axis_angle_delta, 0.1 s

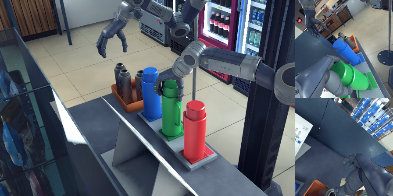R 464 -393 301, 0 0 -100, 98 -18 0, 79, tips 15 0 124, 21 93 125, 4 93 125, -12 94 121, -27 92 108. L 402 -93 211, 0 0 -100, -12 99 0, 68, tips 15 -7 124, 22 -90 125, 4 -90 125, -13 -83 122, -27 -84 109. Base. Camera 1020 658 844, -46 -69 -55, -81 59 -6

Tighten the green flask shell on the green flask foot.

right position: 0.0 0.0 0.0; gripper: 7.8; thumb: 0.0 0.0 0.0; index: 0.0 -0.1 0.0; middle: 0.0 0.0 0.0; ring: 0.0 0.1 0.1; little: -0.1 0.3 -0.1
left position: 0.0 0.0 -0.2; rotation: 0.03 0.00 -1.00 22.2; gripper: 5.3; thumb: 0.1 -2.5 -0.2; index: -0.1 1.8 0.0; middle: 0.1 0.9 -0.1; ring: 0.0 0.0 0.0
base: 0.0 0.0 0.0
